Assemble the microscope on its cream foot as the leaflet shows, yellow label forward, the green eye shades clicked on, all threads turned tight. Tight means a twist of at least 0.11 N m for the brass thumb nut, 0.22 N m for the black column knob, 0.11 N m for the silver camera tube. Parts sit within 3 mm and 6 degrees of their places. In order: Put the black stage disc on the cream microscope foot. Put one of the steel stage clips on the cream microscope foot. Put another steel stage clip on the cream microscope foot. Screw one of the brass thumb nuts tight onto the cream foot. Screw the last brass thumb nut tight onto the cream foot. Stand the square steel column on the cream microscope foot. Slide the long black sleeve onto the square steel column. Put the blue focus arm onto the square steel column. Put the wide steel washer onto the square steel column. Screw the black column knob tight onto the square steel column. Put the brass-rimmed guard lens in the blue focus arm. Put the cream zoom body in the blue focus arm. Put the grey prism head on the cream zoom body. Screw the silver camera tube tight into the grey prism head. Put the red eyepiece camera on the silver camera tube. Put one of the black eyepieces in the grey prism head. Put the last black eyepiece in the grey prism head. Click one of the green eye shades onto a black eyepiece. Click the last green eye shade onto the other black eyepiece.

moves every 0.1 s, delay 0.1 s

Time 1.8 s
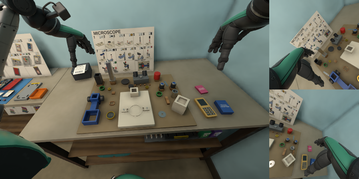C545 R565544326499600500532500595096t515488623i521606624m504606625r487607622l472604602e613532248 L445551351500600501468501405096t515512623i521394624m504394625r487393622l472396602e391558283 E518536

hold
B500504503
B500513511
B500526522
B499537532
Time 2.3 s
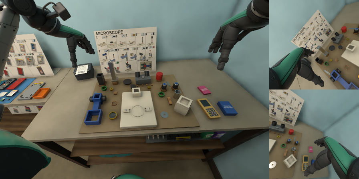C545 R564544326498600501532500595096t515488623i521606624m504606625r487607622l472604602e612532247 L445550351499600501468501405096t515512623i521394624m504394625r487393622l472396602e391558284 E518536

L493502502 B498546538
B498550542
B498551544
B498548542
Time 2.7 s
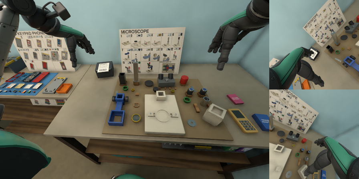C545 R565544326499600500531500595096t515488623i521606624m504606625r487607622l472604602e616532245 L445551351500600501468501405096t515512623i521394624m504394625r487393622l472396602e395558284 E518536

B499542535
B500532527
B500519517
R505500498
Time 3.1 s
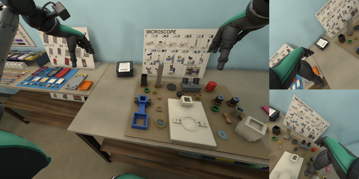C545 R565544326500600500531500595096t515488623i521606624m504606625r487607622l472604602e615532246 L445551351501600501468501405096t515512623i521394624m504394625r487393622l472396602e394558283 E518536

hold
hold
hold
hold
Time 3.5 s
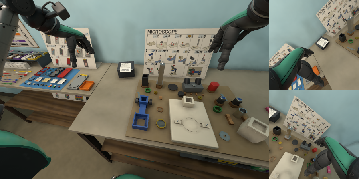C545 R564544325499600500532500595096t515488623i521606624m504606625r487607622l472604602e611532247 L445550351500600501468501405096t515512623i521394624m504394625r487393622l472396602e390558283 E518536

hold
hold
hold
hold
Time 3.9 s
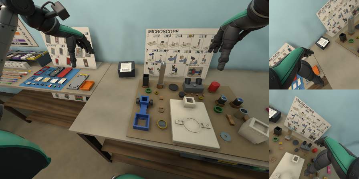C545 R564544325499600500532500595096t515488623i521606624m504606625r487607622l472604602e612532247 L445551350500600501468501405096t515512623i521394624m504394625r487393622l472396602e390558282 E518536

hold
hold
R500505500e500505502 L500505500e499503501
R501515500e502513503 L500514500e498509501
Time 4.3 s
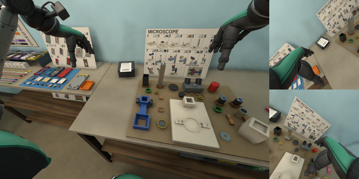C545 R564544325499600500532500595096t515488623i521606624m504606625r487607622l472604602e613532247 L445551350500600501468501405096t515512623i521394624m504394625r487393622l472396602e391558282 E518536

R501522500499500500500e503521505 L500522500499500500500e497516502
R500521500e503523507 L500521500e497518503
R499514499e503518506 L500515499e497514502
R499504497501500500500e502508503 L499504497501500500500e496505500
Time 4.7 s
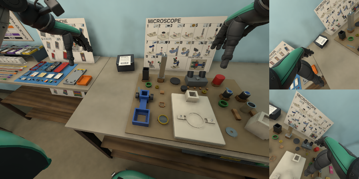C547 R563544322499600499531501595096t515488623i521606624m504606625r487607622l472604602e613531245 L444550347500600500468500405096t515512623i521394624m504394625r487393622l472396602e388556279 E518536

R499497497 Le497498499
hold
hold
L499501499500500500500
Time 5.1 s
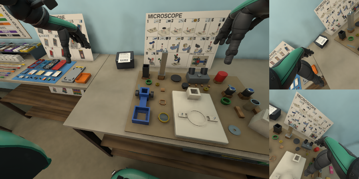C547 R563541320499600500531500595096t515488623i521606624m504606625r487607622l472604602e613529244 L443548345500600501469501405096t515512623i521394624m504394625r487393622l472396602e386553277 E518536

L499501500
R499501499
R496501498500499502500
R493503498500497504500
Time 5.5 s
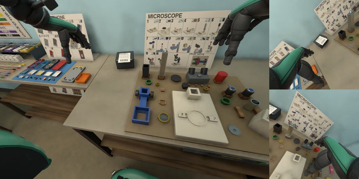C548 R562542320499600500531500595096t515488623i521606624m504606625r487607622l472604602e613529244 L443548345500600501469501405096t515512623i521394624m504394625r487393622l472396602e386553277 E518536

R489504498499495506500e501501498
R485506498498494509500e502501497
R480506497498493512500e503502496
R476507495498492515500e503505496
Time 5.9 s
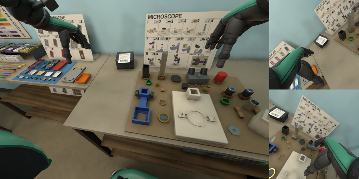C547 R557544320488599498524505597096t515488623i521606624m504606625r487607622l472604602e613530243 L443548345500600501469501405096t515512623i521394624m504394625r487393622l472396602e386554277 E518536

R472504494498492518500e504504494
R470502492497492522500e504504493
R467498490497492525500e505505492 L500500498
R465493489497492528500e505507492
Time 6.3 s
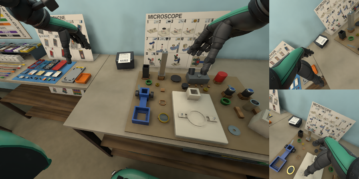C547 R545545318466594492511512599096t515488623i521606624m504606625r487607622l472604602e615531241 L443548345500600501469501405096t515512623i521394624m504394625r487393622l472396602e386554277 E518536

R465487489497493531500e505506491
R467480490496496535500e506505489
R472472492495499538500e506506488
R478464495494501540500e506507488
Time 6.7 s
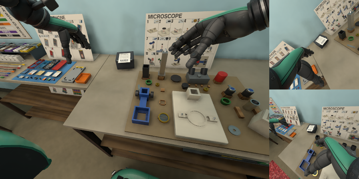C548 R528538313426565482493519598096t515488623i521606624m504606625r487607622l472604602e617533237 L443548345500600501469501405096t515512623i521394624m504394625r487393622l472396602e386553277 E518536

R487457500493505542500e506506487
R499455507492509544500e506507486
R512453515490513546500e506507485
R527455523488517546500e506506484
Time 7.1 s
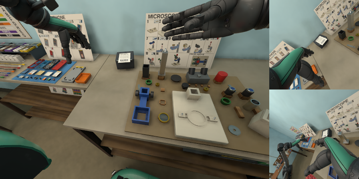C547 R523517314401509486488523597096t515488623i521606624m504606625r487607622l472604602e619535231 L443548345500600501469501405096t515512623i521394624m504394625r487393622l472396602e386554277 E518536

R541462529485521546500e505506485
R552470531482522545500e504506486
R556479529478520545500e504506487
R553485523475515545500
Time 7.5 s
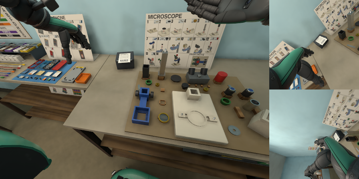C547 R541500328417448519495540591096t515488623i521606624m504606625r487607622l472604602e622537225 L443548345500600501469501405096t515512623i521394624m504394625r487393622l472396602e386554277 E518536

R545490516472509546500
R537493511472504547500e502502493
R530499507472501547500e500504497
R525507505471500547500e501504496
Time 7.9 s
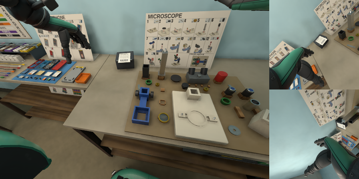C547 R562496336467423554468563571096t515488623i521606624m504606625r487607622l472604602e623538221 L443548345500600501469501405096t515512623i521394624m504394625r487393622l472396602e386554277 E518536

R520514502471499546500e500502497
R514520500471498543500e501501496
R509523497471498541500e500500497
R505527493470499540500e501501495
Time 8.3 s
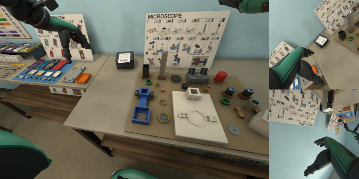C548 R571503338510446584427553543096t515488623i521606624m504606625r487607622l472604602e623538218 L443548345500600501469501405096t515512623i521394624m504394625r487393622l472396602e386553277 E518536

R507530490468501540500e501500494
R517535486466506541500e502500489
R532539481462513543500e502501486
R543539474461519543500e502500482
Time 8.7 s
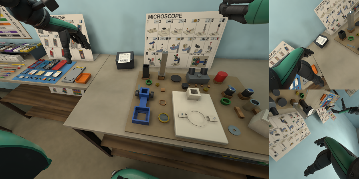C547 R578519334531504595406519530096t515488623i521606624m504606625r487607622l472604602e624539214 L443548345500600501469501405096t515512623i521394624m504394625r487393622l472396602e386554277 E518536

R547535468462523540500e502499481
R544529463465524536500e501498482
R536523460469523532500e500497485
R529517458472522528500e500498485
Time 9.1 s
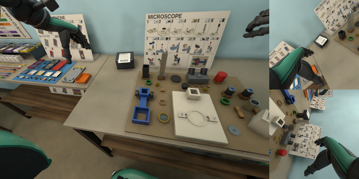C547 R596537320536569563418490557096t515488623i521606624m504606625r487607622l472604602e625538206 L443548345500600501469501405096t515512623i521394624m504394625r487393622l472396602e386554277 E518536

R522512459474520525500e500498487
R517508461477518522500e500497489
R512503464480516518500e499497492
R509501468483514515500e499499495
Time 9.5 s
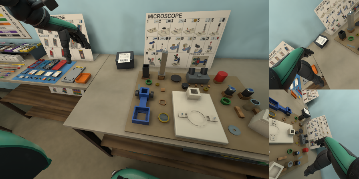C548 R604542301518595526442490580096t515488623i521606624m504606625r487607622l472604602e624536198 L443548345500600501469501405096t515512623i521394624m504394625r487393622l472396602e386553277 E518536

R507498473485512513500
R505499477488509510500
R503498482491506507500
R502498488494505505500
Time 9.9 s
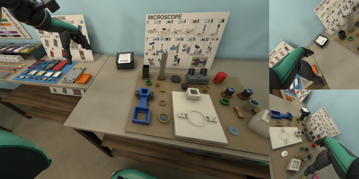C547 R606542290504600505456498590096t515488623i521606624m504606625r487607622l472604602e624535195 L443549345500600501469501405096t515512623i521394624m504394625r487393622l472396602e386554277 E518536

R500499493497503503500
hold
hold
hold
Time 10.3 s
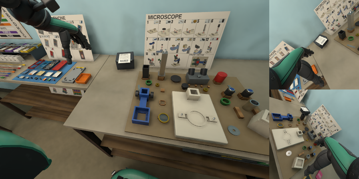C547 R606542288500600500459500591096t515488623i521606624m504606625r487607622l472604602e624534193 L443549345500600501469501405096t515512623i521394624m504394625r487393622l472396602e386554277 E518536

hold
hold
R500499498
hold
R499499498
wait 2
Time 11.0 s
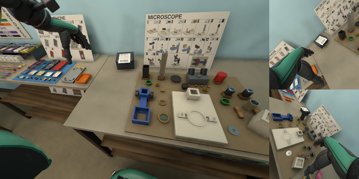C547 R606542288500600500459500591096t515488623i521606624m504606625r487607622l472604602e624534193 L443549345500600501469501405096t515512623i521394624m504394625r487393622l472396602e386554277 E518536

hold
E490497
E465489
E432479
E404470
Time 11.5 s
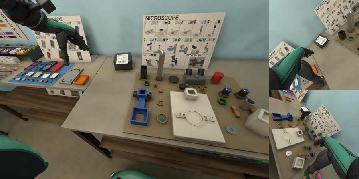C547 R604542292500600500456500590096t515488623i521606624m504606625r487607622l472604602e625535198 L438549343500600501472501404096t515512623i521394624m504394625r487393622l472396602e384554272 E516535

E393467
E404471
E435480
hold
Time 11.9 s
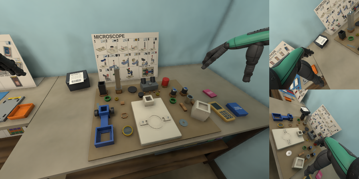C540 R570545326500600500424500565096t515488623i521606624m504606625r487607622l472604602e627537248 L398551308500600501512501401096t515512623i521394624m504394625r487393622l472396602e376557222 E493528

hold
hold
hold
hold
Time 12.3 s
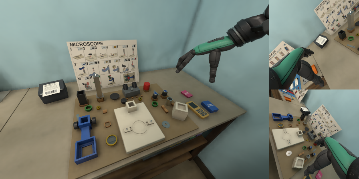C538 R558546333500600500417500556096t515488623i521606624m504606625r487607622l472604602e623538262 L389552296500600501523501403096t515512623i521394624m504394625r487393622l472396602e377558208 E486526

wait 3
Ri501500500m501500500r500484501l500495502
Ri502500500r500456492l502471507
Ri502500500m502500500r502439465l506443491
Rr503455448l507443463
Rl504470455
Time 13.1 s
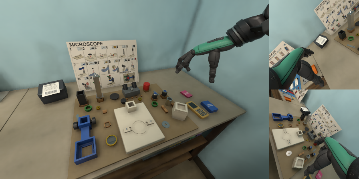C538 R558546333500600500417500556096t515488623i523605624m505606625r488558610l474569608e623538262 L389552296500600501523501403096t515512623i521394624m504394625r487393622l472396602e377558208 E486526

Rl500494469
Rl500500491
Rt500501500i500495501m500498500r500501496l501501496
R496497501t500507501i500490501m500493500 L502495499500501500500
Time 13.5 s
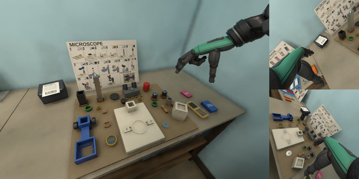C538 R558546333500600500417500556096t515488623i523606624m506606625r490539570l478538562e623538262 L389552296500600501523501403096t515512623i521394624m504394625r487393622l472396602e377558208 E486526

R490493503500499500500t500511501i501486501m500488500 L505489499500503500500
R477497508500498500500t500514501i501489500m500488500 L517487500500508500500
R464505514500497499500t500507500i500496500m500490500 L531489501500514500500
R454515519499496499500t500505500i500498500m500495500 L544496503500519499500
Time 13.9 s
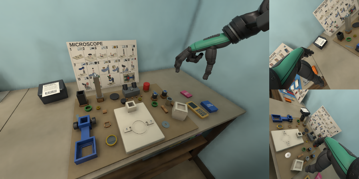C538 R554544335500600500416500555078t515499624i524591626m506595625r490540567l479539560e620541269 L393549296499600500518500402096t515512623i521394624m504394625r487393622l472396602e377555210 E486526

R449522520500496500500t500506500i500496500m500497500r500500499 L552504504500522499500
R447526520500496500500t500502500i500499500 L556511503500524499500
R447527520501496500500 L556514503500525499500
R448529520501495500500e466512527 L554519503500524499500
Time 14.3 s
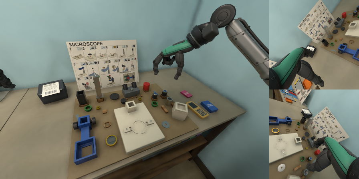C538 R533552343500600499413501550067t515506624i524587626m506589625r490540566l479539560e607549285 L413550297499600500487500401096t515512623i521394624m504394625r487393622l472396602e378558218 E486526

R449531520501495500500 L552524503500524499500
R450532520501496500500 L545527502500522499500
R450532519501496501500 L534527501501518499500
R451533518501495501500 L521524500501512499500
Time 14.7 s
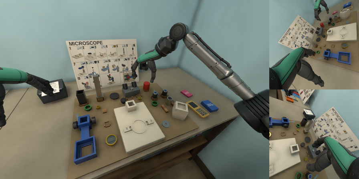C538 R512564352501600498410501544068t515505624i524589626m506589625r490540566l479539560e591553296 L434558298499600500455499411096t515512623i521394624m504394625r487393622l472396602e382564227 E486526

R452534518501495500500 L510518499500507499500
R453536519502496500500 L504510499500503499500
R455538519502496500500
R461538516501496501500
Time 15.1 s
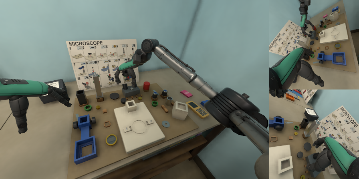C538 R491579360501600498407501538068t515505624i524589626m506589625r490540566l479539560e573557302 L440566299500600500444500417096t515512623i521394624m504394625r487393622l472396602e384569226 E486526

R468536513501497501500
R479529509501498501500
R489521504
R497512501
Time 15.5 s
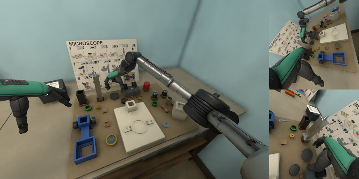C538 R477593366500600498406501533068t515505624i524589626m506589625r490540566l479539560e558560303 L440566299500600500444500417096t515512623i521394624m504394625r487393622l472396602e384569226 E486526

R500505500501500500500
hold
hold
hold
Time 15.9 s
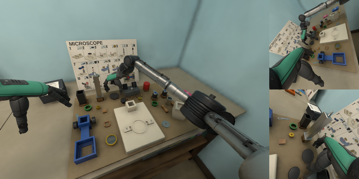C538 R475596367500600499405501533068t515505624i524589626m506589625r490540566l479539560e557561303 L440566299500600500444500417096t515512623i521394624m504394625r487393622l472396602e384569226 E486526

hold
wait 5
R501507497
R501514496501499501500t500503500i500498500m500497500
R501518496t500505500i500496500m500495500e502506498
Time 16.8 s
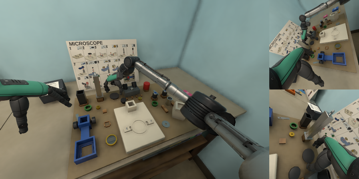C538 R476598367500600499406500533068t515505624i524588626m506589625r490540566l479539560e557561303 L440566299500600500444500417096t515512623i521394624m504394625r487393622l472396602e384569226 E486526

R500516498t500505500i500496500m500495500
R500509499t500505500i500496500m500495500
R500504498t500505500i500496500m500495500 L500500498
Rt500504500i500496500m500495500
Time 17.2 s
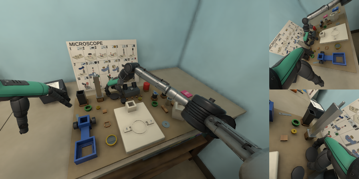C538 R475604366499600500405499532056t515511624i524583626m506582625r490540566l479539560e558564302 L440567299500600500444500417096t515512623i521394624m504394625r487393622l472396602e384569226 E486526

Rt500499500i500495500m501500500
Ri500499500
R500498499t500505500i500499500m500498500
R500492499t500511499i500498499m499495499r500500498l500500498
R501484497t501513499i499495500m499494499r500500497
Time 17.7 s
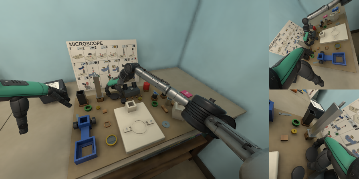C538 R476604366499600500405499532055t515511624i524581626m507581625r490540566l479539560e558564302 L440567299500600500444500417096t515512623i521394624m504394625r487393622l472396602e384569226 E486526

R505473491i499495500r500500497l501500497
R511465483t501512499i499493500m500493499r500500497
R520465471r500500497l501500498
R528472460499500500500r500500497l500500498
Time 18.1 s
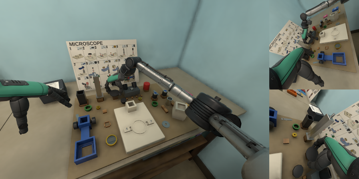C538 R477596364499600500405499532052t515513624i524581626m506580625r490540563l479539557e563562302 L440567299500600500444500417096t515512623i521394624m504394625r487393622l472396602e384569226 E486526

R533482453e548502488
R534491450t500512499r500500497l500500498e549502483
R535499448
R535502448r500501498l500501498
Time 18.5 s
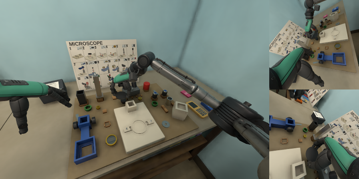C538 R490586345499600501405499532052t515513624i523580626m506580625r491540559l479540554e582563297 L440566299500600500444500417096t515512623i521394624m504394625r487393622l472396602e384569226 E486526

R534507450
R532512453
R528518459r499501499l500501499
R523521466
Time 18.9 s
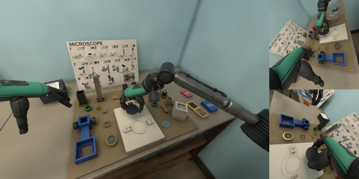C538 R504588324500600501405499532052t515513624i523580626m506580625r491541557l479541552e602563285 L440567299500600500444500417096t515512623i521394624m504394625r487393622l472396602e384569226 E486526

R515520478499500500500
R508516489m501494499r500502499
R503509496
R501503498
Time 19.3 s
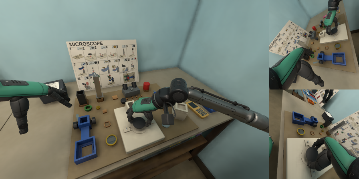C538 R511596314499600500405499532052t515513624i524580626m506580625r490542556l478541552e611561276 L440567299500600500444500417096t515512623i521394624m504394625r487393622l472396602e384569226 E486526

hold
hold
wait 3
R500501499
R500503499
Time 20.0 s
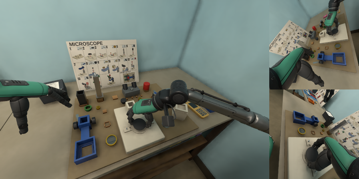C538 R511597314500600500405500532052t515513624i524580626m507580626r490543556l478541551e611561275 L440567299500600500444500417096t515512623i521394624m504394625r487393622l472396602e384569226 E486526

R500504498
R500504499
R501503499
R501499499
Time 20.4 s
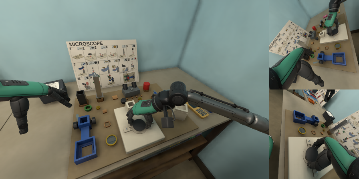C538 R511599314499600500405499532052t515513624i524580626m507579625r490543556l478541551e611561275 L440567299500600500444500417096t515512623i521394624m504394625r487393622l472396602e384569226 E486526

hold
hold
hold
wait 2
Lm500501500
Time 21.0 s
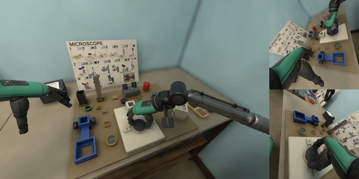C538 R511598314500600500405500532052t515513624i524580626m507580625r490543556l478541551e612561275 L440567299500600500444500417096t515512623i521394624m504394625r487393622l472396602e384569226 E486526

Li498500500m500515500r500508501l500501501
Li496500500m500547485r500538496l502520507
Li495500500m501554465r502562471l505552498
Lm502539454r502551451l507561471
Li498500500m502516466r503523453l505538452
